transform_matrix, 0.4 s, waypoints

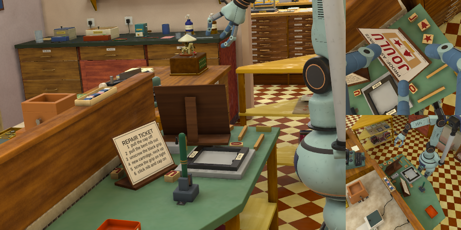R 393 -211 399, 60 -12 -79, -75 -43 -51, 66, tips 0 -41 147, 35 21 147, -35 21 147. Base. Camera -140 1678 650, 35 -90 -26, -94 -34 -8
matrix: 0.279 -0.747 0.603 0.393 -0.894 -0.432 -0.121 -0.211 0.351 -0.506 -0.788 0.399; gripper: 0.066; thumb: 0.000 -0.041 0.147; index: 0.035 0.021 0.147; middle: -0.035 0.021 0.147
base: 0.000 0.000 0.000

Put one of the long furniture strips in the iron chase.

matrix: 0.278 -0.747 0.604 0.376 -0.895 -0.429 -0.119 -0.225 0.348 -0.508 -0.788 0.399; gripper: 0.040; thumb: 0.000 -0.028 0.147; index: 0.024 0.015 0.147; middle: -0.023 0.014 0.147
base: 0.000 -0.001 0.000
